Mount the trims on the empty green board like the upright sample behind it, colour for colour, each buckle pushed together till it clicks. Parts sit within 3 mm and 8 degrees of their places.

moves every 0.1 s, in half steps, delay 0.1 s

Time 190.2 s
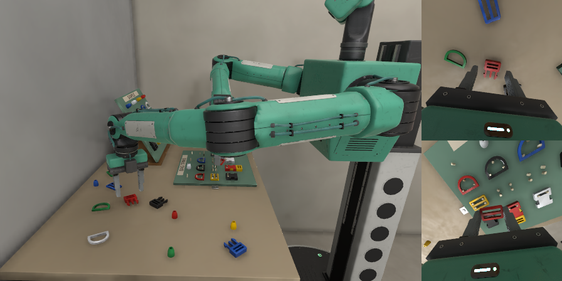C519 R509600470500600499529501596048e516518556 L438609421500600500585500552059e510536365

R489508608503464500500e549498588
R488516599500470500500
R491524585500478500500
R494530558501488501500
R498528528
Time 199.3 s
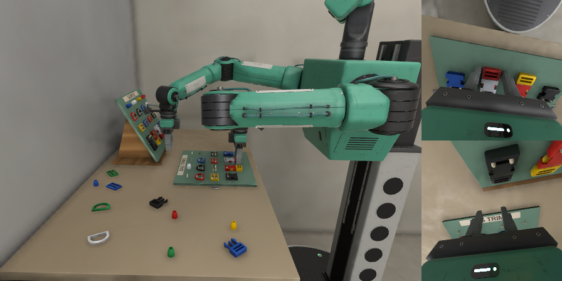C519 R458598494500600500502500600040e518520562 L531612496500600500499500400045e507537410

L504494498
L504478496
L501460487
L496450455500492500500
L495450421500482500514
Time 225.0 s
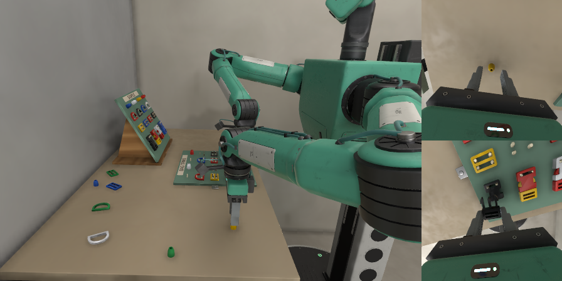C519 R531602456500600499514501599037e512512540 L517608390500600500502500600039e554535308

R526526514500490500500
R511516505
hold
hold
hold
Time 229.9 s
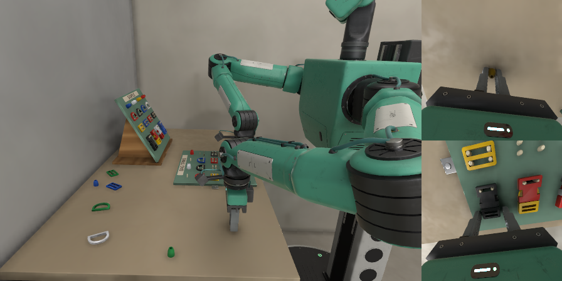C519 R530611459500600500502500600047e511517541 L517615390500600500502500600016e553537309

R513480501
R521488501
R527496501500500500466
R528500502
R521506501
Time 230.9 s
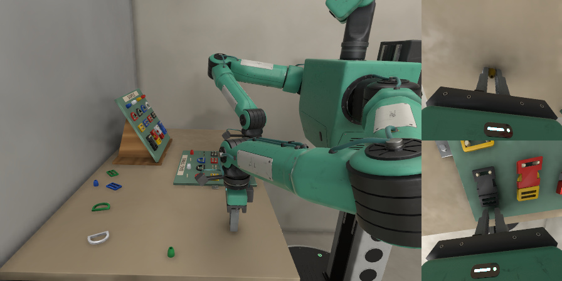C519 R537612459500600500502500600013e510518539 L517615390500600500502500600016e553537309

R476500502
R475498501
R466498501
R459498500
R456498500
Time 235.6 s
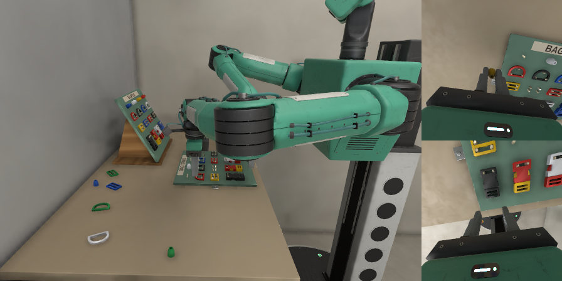C519 R536598457500600500503500600046e512508539 L487600442501600500502500600016e513533355

L483498608e471504605
L489498611e477502608
L491498611e483502611
L494502610e490508612
L494504608e497508608
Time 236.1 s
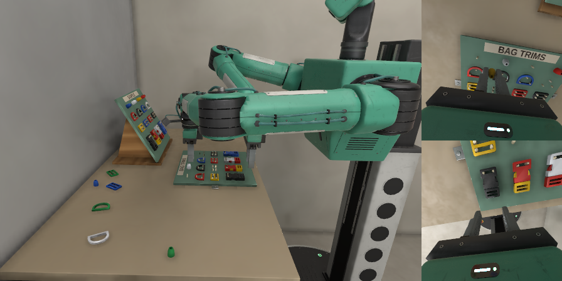C519 R537598457500600500503500600046e512508539 L482600472501600499502500600016e506534384

Re501496499 L497512599
L496520585
L497524558
L499526530
L500514508
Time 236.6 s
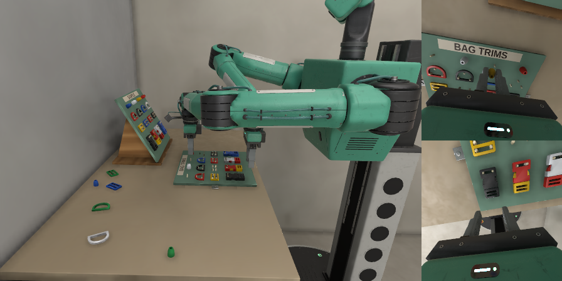C519 R536598458500600500503500600046e512507539 L481605496501600499502501600016e507537409

L503504500501500501500
hold
L501498499
hold
L501498499
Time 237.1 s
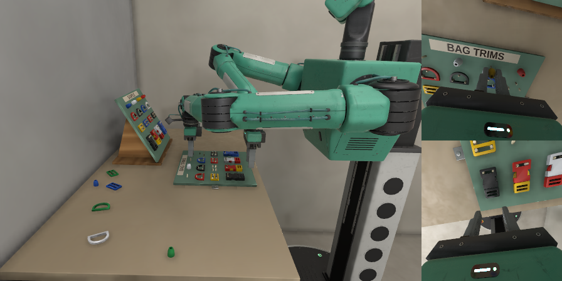C519 R536598457500600500503500600046e512507539 L481607498500600500502500600016e507538410

R503500497 L501498496
L503498494
hold
hold
hold
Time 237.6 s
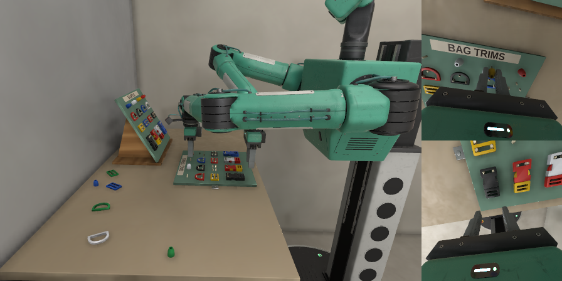C519 R537598457500600500503500600046e512507539 L481607497500600500502500600016e507538410

L501506499
L500512497
L501518499
L501518499
L501518499
L501514499
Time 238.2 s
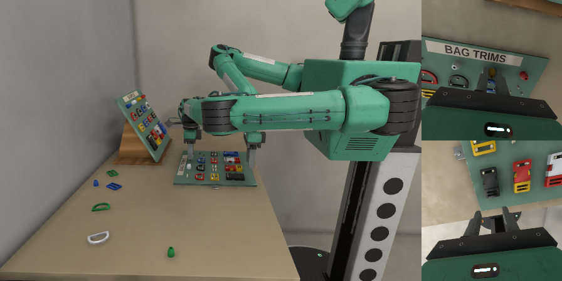C519 R537598457500600500503500600046e512507539 L480610497500600500502500600016e507541410

hold
hold
L501498499
hold
L501500499500500500510
hold
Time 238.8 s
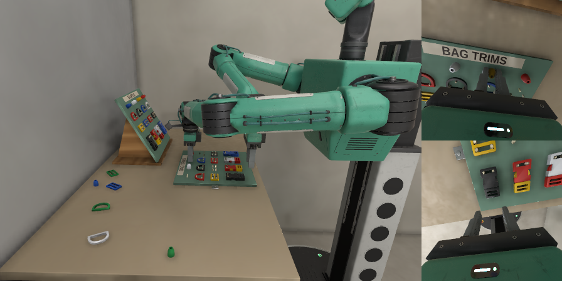C519 R537598457500600500503500600046e512507539 L480613497500600500502500600016e507542410

hold
hold
L504494498
L503480497
L498462493
L485448472
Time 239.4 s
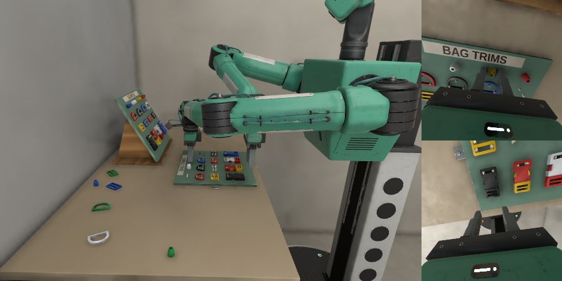C519 R537598457500600500503500600046e512507539 L481611497500600500502500600026e507541410

L472444446
L459454425e491472442
L454470415e495478432
L453484411e498490432
L450490411e500496439
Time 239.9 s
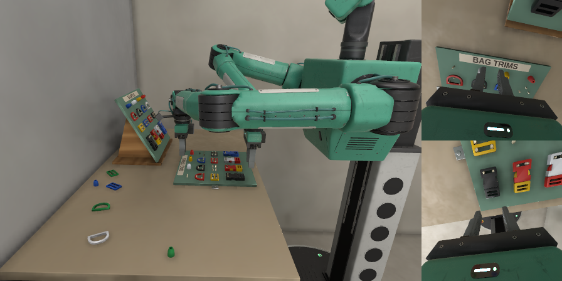C519 R537598457500600500503500600046e512507539 L472600482500600500502500600026e505534397

L450492411
L451494412
L450494411
L451494412
L457494420e506498462
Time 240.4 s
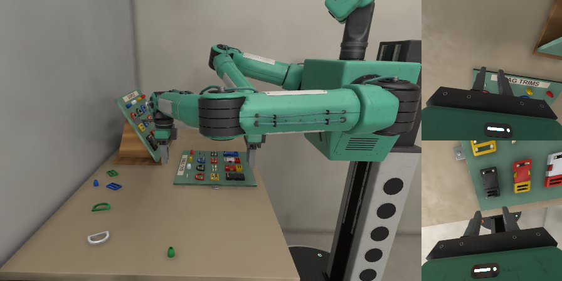C519 R537598457500600500503500600046e512507539 L457598456500600500502500600026e507534377

L463494432e505494469
L472496448
L482496466
L491492486
hold
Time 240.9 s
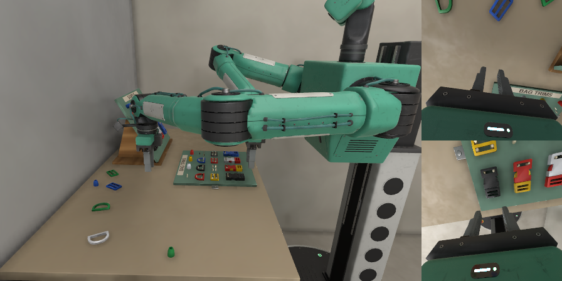C519 R536598457500600500503500600046e513508539 L449598442500600500502500600026e508533371

hold
hold
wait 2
L503498503
hold
hold
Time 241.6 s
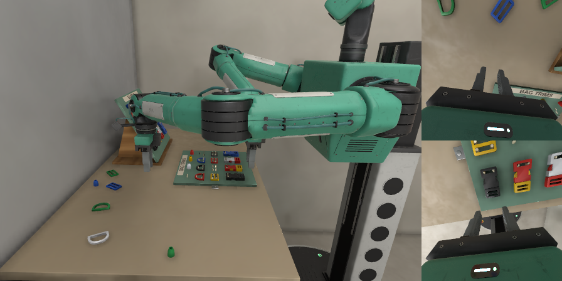C519 R537598457500600500503500600046e513508539 L449597442500600500502500600026e508533371

hold
B503501497
B512505491
B525510483
B537514476
B544516471
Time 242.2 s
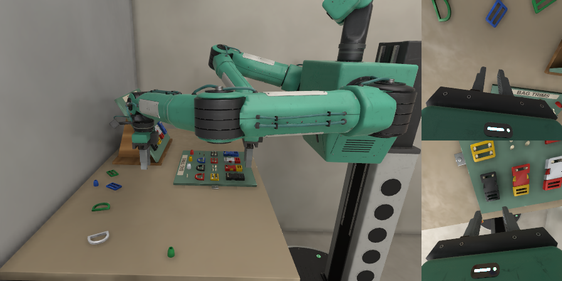C519 R532597458500600500505500600046e510508540 L444597445500600500505500600026e500533373

B546516470
B542515472
B534513477
R508496500 B523509484
hold
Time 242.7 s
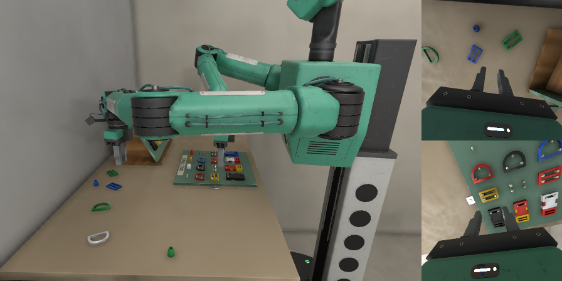C519 R509598460501600500516500599046e496508544 L420598456500600500515500599026e470533378

L506496500
hold
hold
hold
hold
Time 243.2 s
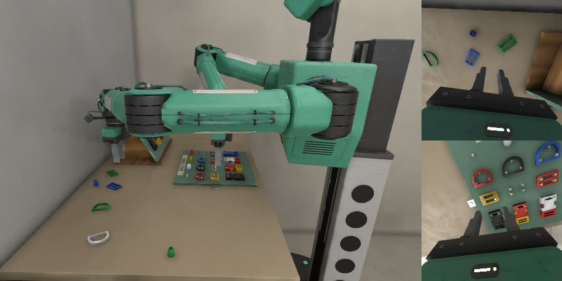C519 R508597460500600500517500599046e495508545 L419597457500600500516500599026e467533379

hold
hold
L490500490500498500514
L473508479500494500500
L450516466500490500500
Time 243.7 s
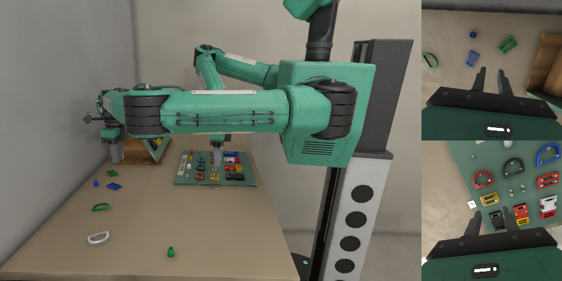C519 R507598460500600500517500599046e495508545 L417598457500600500515500599034e467533379

L437522456500486500500
L438530458500484500500
L450534466500486503500
L468530478500490503500
L487524488
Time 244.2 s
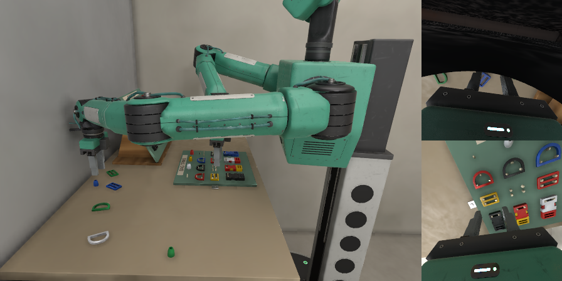C519 R507598460500600500517500599046e495508545 L402605447501600500503500600040e467538382

L498512496
hold
L503498500
hold
L503500500
L504512498
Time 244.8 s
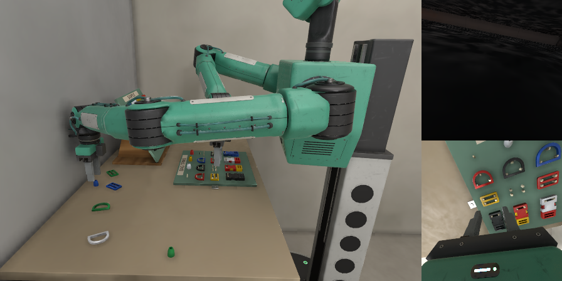C519 R507598460500600500517500599046e495508545 L400609445500600500502500600040e467540382

L506524497
L506528497e500512508
L504522498
L503512500
L503506500
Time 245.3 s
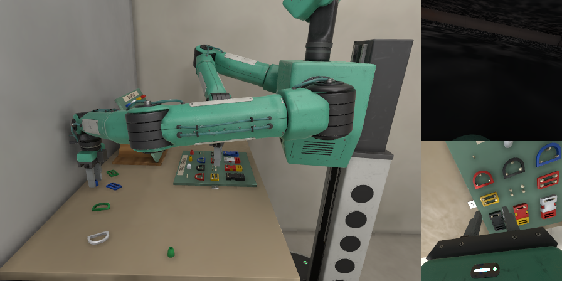C519 R507598460500600500517500599046e495508545 L401614445500600500502500600040e467542382

L501502501
hold
hold
L503498500500502500460
hold
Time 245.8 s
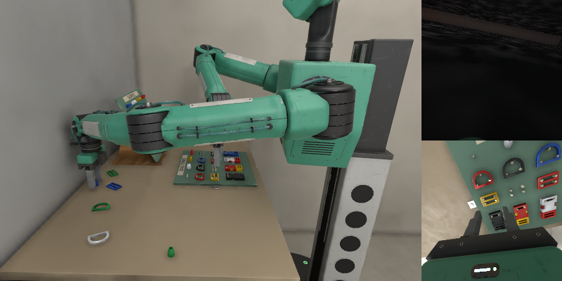C519 R507598460500600500517500599046e495508545 L401616445500600500502500600040e467543383

L503498500500500500500
hold
hold
hold
R490500516 L503476500
R477500533 L510454501
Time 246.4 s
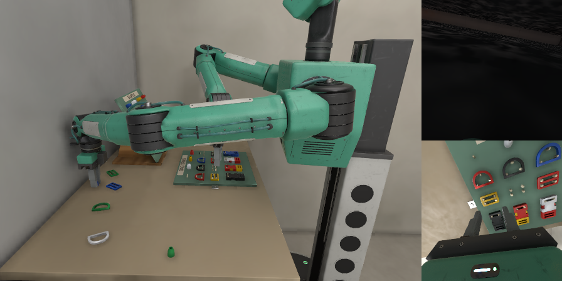C519 R507598460500600500517500599046e495508546 L401616445500600500502500600015e467542382

R460498556 L537436505
R448498572 L567434511e502464458
R441498579 L591450515e504468452
R438498582e543504574 L605470517
R438498582e543504568 L611488517500500497500
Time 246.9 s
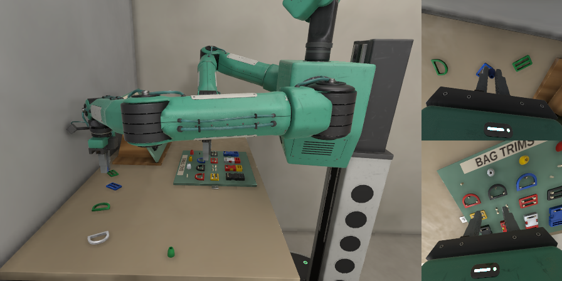C519 R496598475501600500517500599046e503509561 L413602447499600500502500600015e468535373

R438498582e541502558 L614492517
R438500582 L616500517
R438498579 L615500518
R445500575 L614502520
R451498566 L614502520
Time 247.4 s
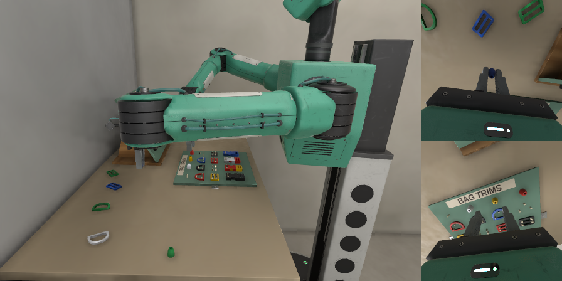C519 R479598498501600500517500599046e514510577 L442600452499600500502500600015e469533364

R464498549 L614504517
R477498530 L612508516e497504511
R490498513 L604514516
L591522515
L562526510
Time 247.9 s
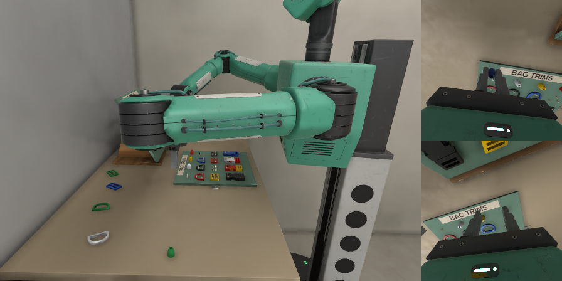C519 R470598510501600500517500599046e519512582 L471602457499600500502500600015e469534366

L534526505
L513514501
hold
hold
hold
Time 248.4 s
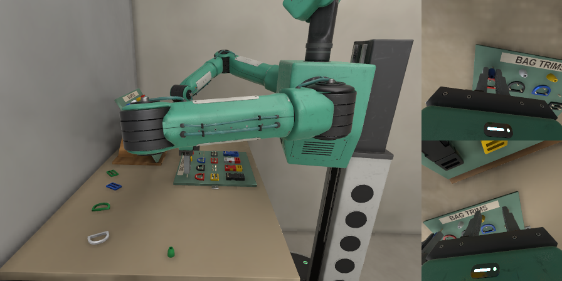C519 R470598509501600500517500599046e519512582 L480607458500600500502500600015e469538368

L501500499
L500500497
L501500496
hold
L501500499
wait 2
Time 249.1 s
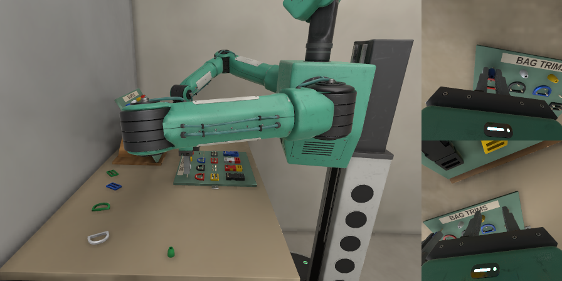C519 R470598509501600500517500599046e519512582 L480607458500600500502500600015e469538368

L501500501
L500502506
L500506506
L501508501
L501512499
L500518497
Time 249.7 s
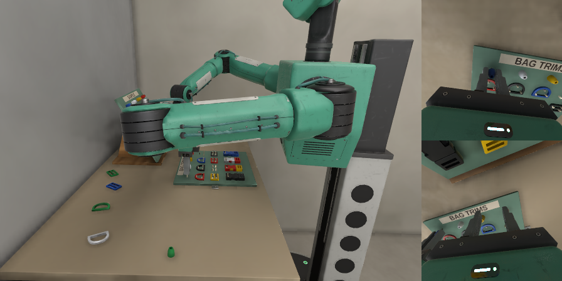C519 R470598510501600500517500599046e519512582 L480609459500600500502500600015e469539369

L501518499
L501516499
hold
hold
R501498499500500500525 L501502499500500500510
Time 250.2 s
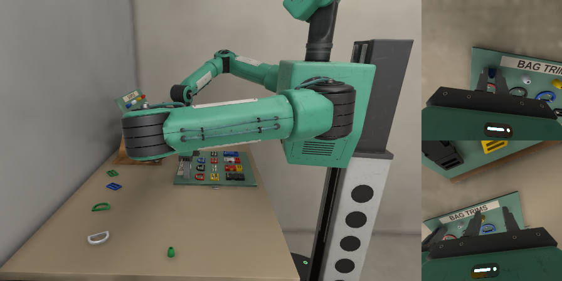C519 R470598509501600500517500599046e519512582 L480612459500600500502500600016e469541369

hold
hold
hold
L501496499
L500478497
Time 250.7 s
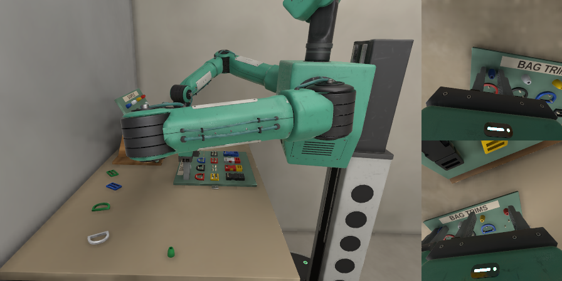C519 R470598509501600500517500599071e519512582 L480613459500600500502500600025e469541369

R500498497 L496456490e500470489
R490498482500504500500 L479446464500506500500
R475500462500512500500e464498463 L462448433500516500500
R455500437500534500500e446496441 L450462411500528500500
R440500421501558501500 L444478402500536500540
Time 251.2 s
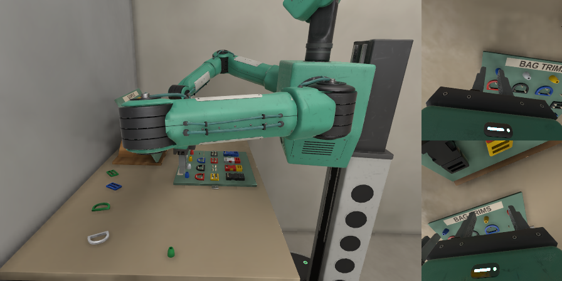C519 R468598506501600500521500598071e515512579 L475603452500600500508500600026e470534361

R434502415501570501500 L442490401499540499540
R436502417500574500500 L441496402500540500540
R436500417499576501500 L442498404500540500500
R436500417500578503500e451508406 L442498404500542500500e539492433
R437502415499578501500e454506398 L442498404500542500500
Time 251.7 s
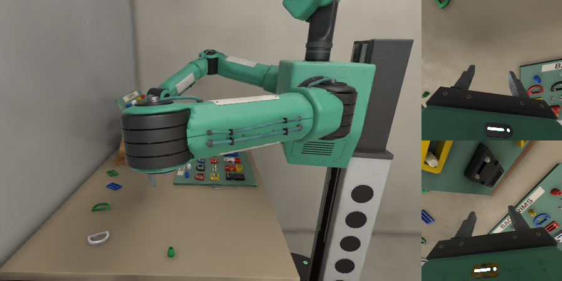C519 R450599484501600500574499567071e499513557 L459600426500600500542500591071e480532337

R436500417499576501500e461512399 L442498404499540501500
R434500418501576501500 L442498404499540501500
R434502418501578501500 L442498404499542501500
R437508418499578501500 L444504405500542500500
R437514421499574501500 L445510407500540500500e522502474
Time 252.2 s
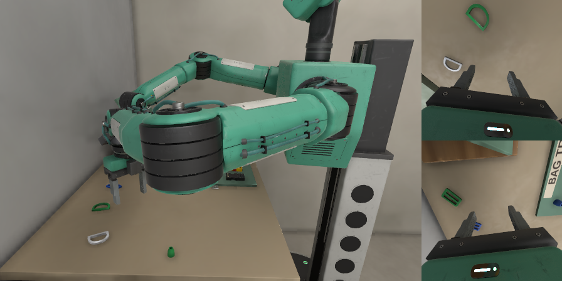C519 R432600461501600501600499502071e489516529 L443600399500600500573500569071e491531322

R442522428500564503500 L450518416499534501500e515500481
R450528436500552503500 L456526428499526501500
R466532460500530503500 L472530454499514501500
R484528482 L487528476499506501500
R496516499499502501500 L497516494
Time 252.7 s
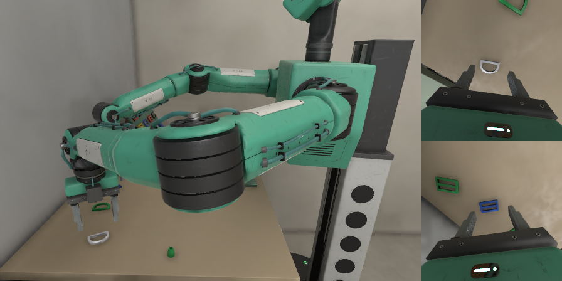C519 R418606443501600500587500451071e487528502 L431607379501600501588499547071e496533316

hold
R503498503
hold
hold
hold
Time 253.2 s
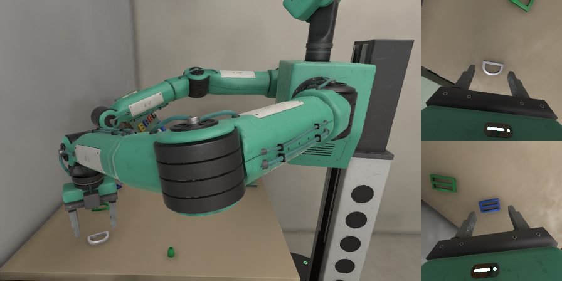C519 R417609443500600500587500450071e487530500 L430609378500600500589500546071e496534316

L503496503
R503498506 L503494506
hold
hold
hold
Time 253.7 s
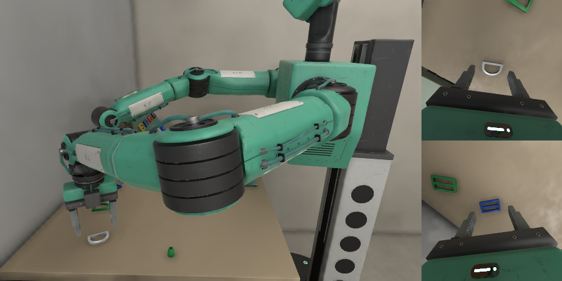C519 R417609443500600500587500450071e487530501 L430609378500600500589500546071e496534317

R503510506 Le494494506
R502522510
R502526510
R503522506
R503512500
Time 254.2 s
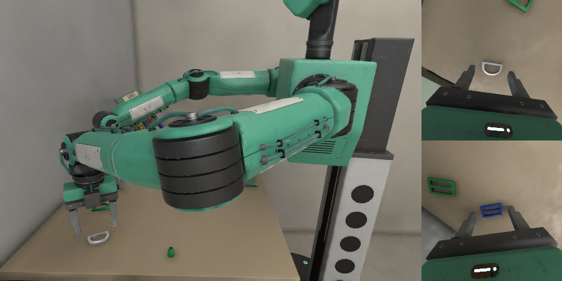C519 R417613444500600500587500451071e487532501 L430609378501600500589500546071e496533317

R503506500
hold
R503498503
R503498503500502500460
R503498503500502500460
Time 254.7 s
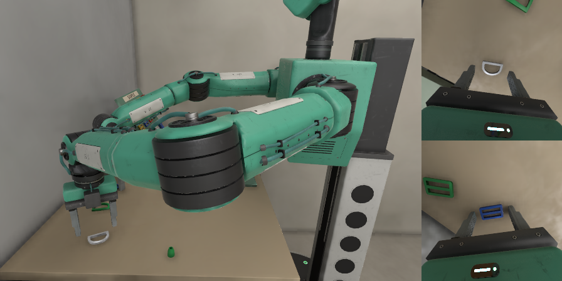C519 R417615444500600500587500450071e487533500 L430609378500600500589500546071e496533317

R504498501500500500460
R504498501500500500460
R503498503499500501490
R501498501499500501490
R503498503500500500490
